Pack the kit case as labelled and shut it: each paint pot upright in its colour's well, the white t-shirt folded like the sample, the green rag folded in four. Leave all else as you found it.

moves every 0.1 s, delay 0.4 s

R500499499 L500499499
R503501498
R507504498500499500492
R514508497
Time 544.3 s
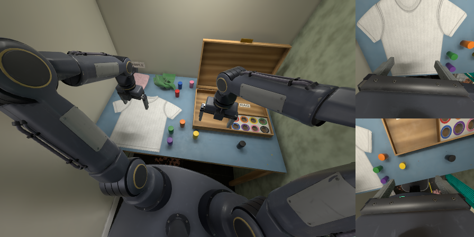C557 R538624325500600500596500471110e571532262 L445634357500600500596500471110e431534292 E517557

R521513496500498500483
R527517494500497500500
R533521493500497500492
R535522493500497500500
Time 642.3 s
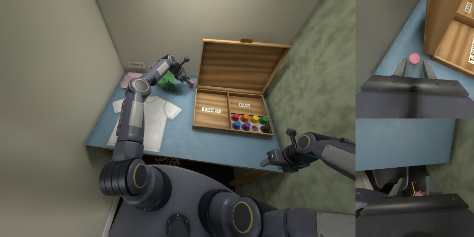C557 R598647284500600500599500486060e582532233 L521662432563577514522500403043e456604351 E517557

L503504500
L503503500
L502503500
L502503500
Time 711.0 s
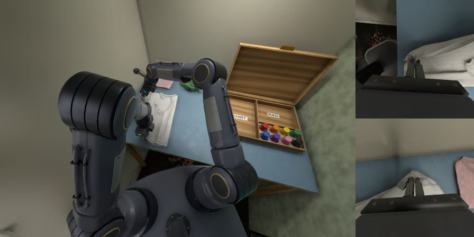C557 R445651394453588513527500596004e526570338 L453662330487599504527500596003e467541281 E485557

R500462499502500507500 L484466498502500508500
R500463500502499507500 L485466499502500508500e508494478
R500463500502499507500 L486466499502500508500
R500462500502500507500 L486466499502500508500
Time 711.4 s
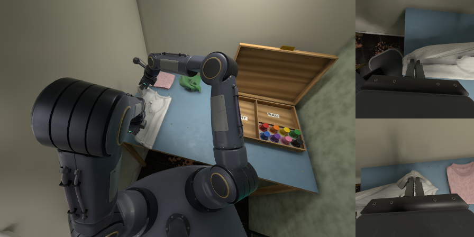C557 R445638394447584515527500596004e530565336 L445651329478597506527500596003e468537274 E485557

R500462499502500507500 L486466498502500508500
R500462500502500507500 L486465498502500508500
R500463500501500507500 L486466499502500508500
R500462500501500507500 L487465499502499508500
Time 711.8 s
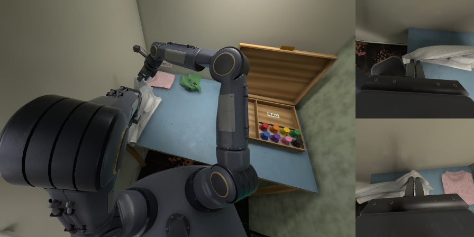C557 R445622395439578516526500597004e537560333 L439637329467594509527500596003e470534263 E485557

R500463500502500507500 L489466499502499508500
R500462500502500506500 L491464499502500508500
R499463499502500506500 L493464499502500507500
R498463499502500506500 L494464499502500507500
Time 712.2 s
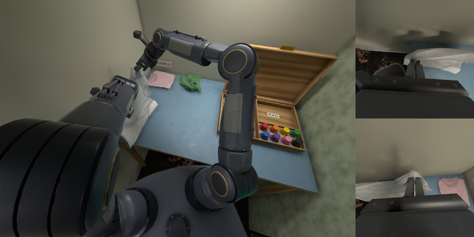C557 R445604395431570518526501597004e542556330 L432620329455589513527500596003e471532253 E485557

R499463500502500505500 L495464500502500507500
R499462500501500505500 L496463500502500507500
R499462499501501506500 L497463500502500507500
R498463499502500506500 L497464499501500507500
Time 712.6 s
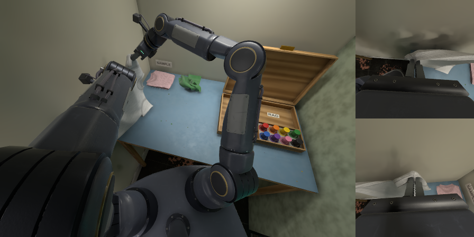C557 R445588395425562520526500597004e544553327 L429605329446583515527500596003e471531246 E485557

R498462499502500506500 L496463499501500507500
R499467499501500505500 L497467500502499506500
R499471499501500504500 L497472500502499505500
R499479499501500503500 L498479499501500504500
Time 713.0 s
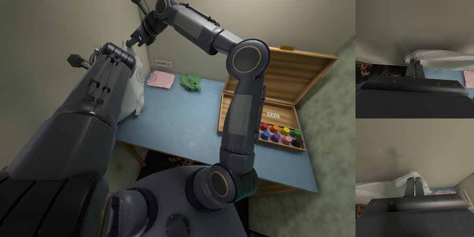C557 R445572395420556522526500596004e544551325 L427589330438577517527500596003e472531242 E485557

R499488499 L498487499
R500494499 L499494499500500501500
hold
R500499499
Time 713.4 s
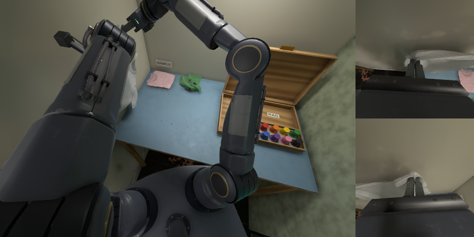C557 R444561396417551523526500596004e542550325 L426577330433572519527500596003e473531241 E485557

hold
hold
hold
hold
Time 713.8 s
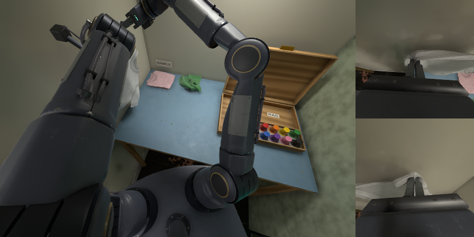C557 R444559396417550523526500597004e542550325 L426576330432571519527500596003e473531241 E485557

hold
hold
hold
hold
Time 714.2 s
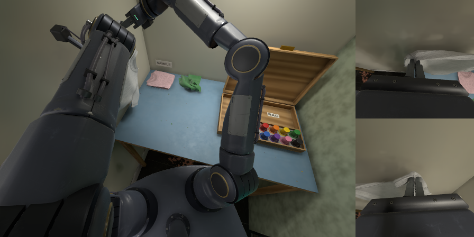C557 R444559396417550523526500596004e542550325 L426576330432571519527500596003e473531241 E485557

hold
hold
hold
hold
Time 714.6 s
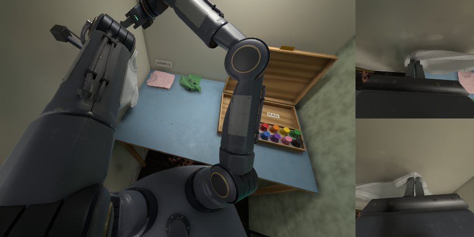C557 R444559396417550523526500596004e542550325 L426576330432571519527500596003e473531241 E485557

hold
R501501500 L501501500
R502503502 L502505502
R503507505500500499500 L504510505500500498500
R505511507499500497500 L506515508500500497500
R507514509499500496500 L507519510499500496500
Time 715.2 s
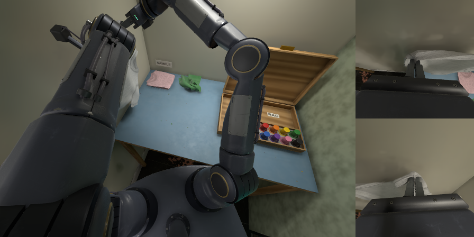C557 R444559396417550523526500596004e542550325 L426576330432571519527500596003e473531241 E485557

R508516510499500497500 L508522512499500496500
R509517510499500497500 L509523512499500496500
R510517508499500496500 L511524510499500495500
R513517506499500495500 L513522507499500494500
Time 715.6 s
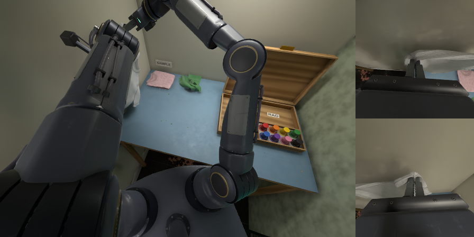C557 R446564399418553522526500597004e541552327 L429582334435574518527500596003e475532245 E485557

R515518503499500494500 L515522503499500494500
R517519499499500493500 L518521499499500494500
R519519495498500493500 L519520496498500494500
R521519493498501493500 L520519493498500493500
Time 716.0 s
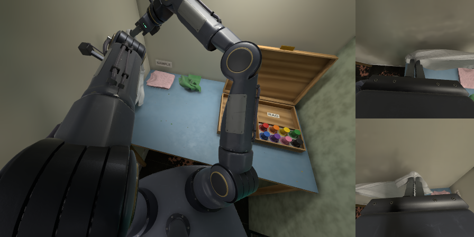C557 R451572403422558521526500597004e542555329 L433592339440578516526500596003e476534252 E485557

R521518492498500493500 L521519491498500493500
R521518491498500493500e513498496 L521518490499500494500
R520518491498500493500 L520518491499500495500
R520520491498500492500 L520518491499500495500
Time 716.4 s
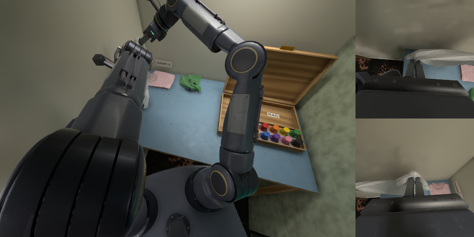C557 R459580402428566520527500596004e546553327 L441601338447584514526500597003e477534253 E485557

R520520491498500492500 L520519491499500494500
R519519491498500493500 L519518491499500495500
R520519491498500493500 L520518491498500495500
R519519491498500493500 L519518491498500495500
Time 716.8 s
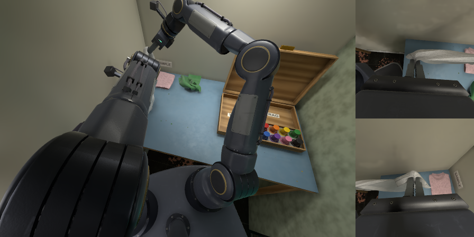C557 R468589399435574518527500596004e551551325 L450609334454588513526500596003e478535252 E485557

R520520491498500492500 L519519491499500495500
R519519491498500493500 L519518491499500495500
R519520491498500493500 L520518490499500495500
R520520492498500493500 L519518491499500495500
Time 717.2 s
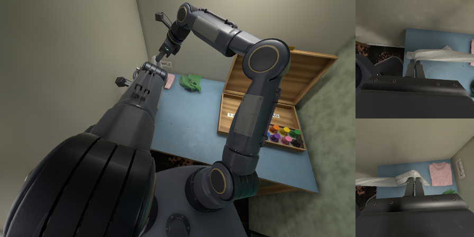C557 R476598396443581516527500596004e555550322 L459618331461591511526500597003e480535252 E485557

R520519491498500492500 L519518491499500495500
R519519491498500492500 L519519491499500495500
R519519491498500493500 L519518491499500495500
R519519491498500493500 L519518491499500495500
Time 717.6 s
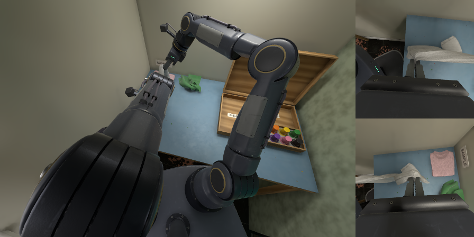C557 R484605393451586513527500596004e556548321 L466625328466594509526500596003e481536252 E485557

R519520491498500493500 L519517491499500495500
R518520492498500493500 L518517492499500495500
R518520492498500493500 L518517492498500495500
R518520492498500493500 L518517492498500495500
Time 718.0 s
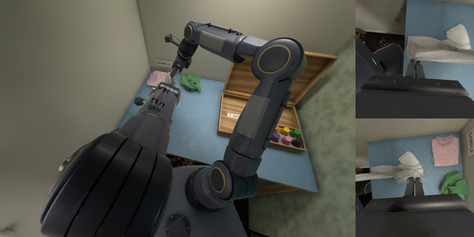C557 R493614389461591511527500596004e558547319 L475633325473596508526500597003e483537252 E485557

R518520492498500493500 L518517492499500495500
R517520492499500493500 L517517491499500495500
R517520492499500493500 L517517491499500495500
R518520491498500493500 L518517492499500495500
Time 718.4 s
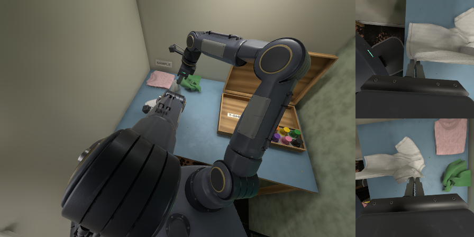C557 R502624386472596507527500596004e559547318 L484642321480598505526500596003e486539255 E485557

R518521491498500493500 L518517492499500495500
R518521492498500493500 L518517492499500495500
R518520492498500493500 L518517492499500495500
R518519492498500493500 L517517492499500496500
